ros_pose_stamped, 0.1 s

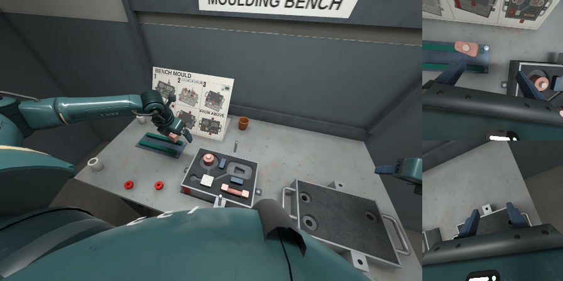R 460 -382 214, 56 -8 -82, -14 -99 0, 58. L 472 299 132, 33 -5 -94, -14 -99 0, 108. Base. Camera 104 26 582, 63 22 -74, 33 -95 0
right_pose: {position: {x: 0.4600, y: -0.3820, z: 0.2144}, orientation: {x: 0.952, y: -0.066, z: 0.297, w: 0.020}}
right_gripper: {position: 0.0583}
left_pose: {position: {x: 0.4722, y: 0.2990, z: 0.1318}, orientation: {x: 0.983, y: -0.070, z: 0.171, w: 0.011}}
left_gripper: {position: 0.1080}
base: {forward: 0.0000, left: 0.0000, turn_left: 0.000}

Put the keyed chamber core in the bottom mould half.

right_pose: {position: {x: 0.4601, y: -0.3819, z: 0.2143}, orientation: {x: 0.952, y: -0.066, z: 0.297, w: 0.021}}
left_pose: {position: {x: 0.4918, y: 0.3386, z: 0.1300}, orientation: {x: 0.982, y: -0.079, z: 0.173, w: 0.012}}
base: {forward: 0.0001, left: 0.0000, turn_left: 0.000}
